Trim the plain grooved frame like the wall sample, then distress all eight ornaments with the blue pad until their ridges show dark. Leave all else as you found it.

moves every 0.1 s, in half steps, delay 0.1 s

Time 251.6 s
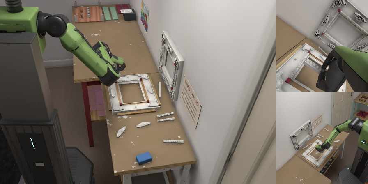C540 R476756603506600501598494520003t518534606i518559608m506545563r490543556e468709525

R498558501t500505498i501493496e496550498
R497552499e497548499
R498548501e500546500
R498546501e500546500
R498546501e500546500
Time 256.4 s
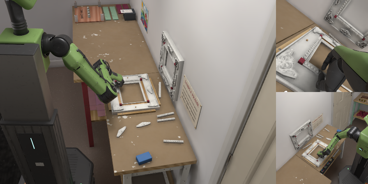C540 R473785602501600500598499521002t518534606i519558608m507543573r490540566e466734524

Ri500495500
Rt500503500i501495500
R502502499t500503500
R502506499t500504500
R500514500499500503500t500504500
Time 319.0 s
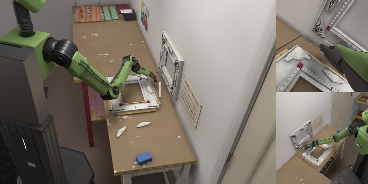C540 R518780612500600503597499524000t553596585i528627612m504588626r484605620e463738536

Rt479483510i501485509r506432440
Rt486491504
Rt494497500i500496502
Rt499498502i500497501m500501494r500501494
R482508522t500498501
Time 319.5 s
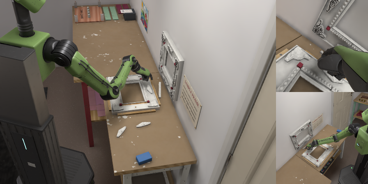C540 R518780612500600503597499524000t533580594i529611621m505540568r490537560e463738536

R484498523497500497500t500498501
R480484530495496496500t500499499
R475470549497490497500
R466466570498484496500
R456478591498476499500
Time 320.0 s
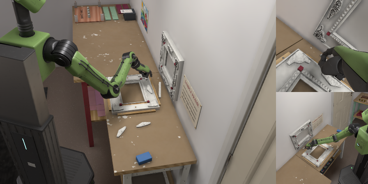C540 R516771618501600501594499533000t533578594i529610621m505540564r490538558e463737540

R451492604498470499500
R447502612498466499500
R446508613497466497500
R446512613497466497500
R444518609497468497500
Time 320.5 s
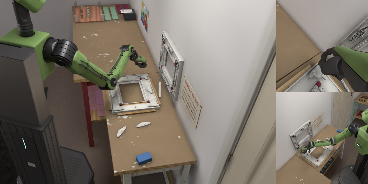C540 R509770638500600500582500558000t533578594i529610621m505540564r490538558e456735557

R450524593497474497500
R456528573497482497500
R466520547500492497500
hold
hold
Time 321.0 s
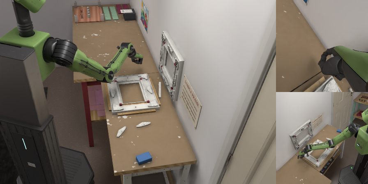C540 R505774649501600498572501569000t533578594i529610621m505540564r490538558e453732566

hold
B498500494
B495500481
B490500462
R478504518 B485501446
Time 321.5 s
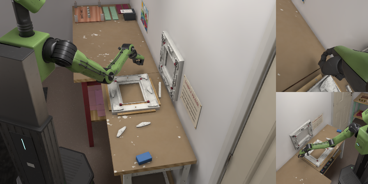C540 R511774640501600498576500566000t533578594i529610621m505540564r490538558e455732560

B482501434
R480504518 B481501430
B481501431
B483501437
B486501448
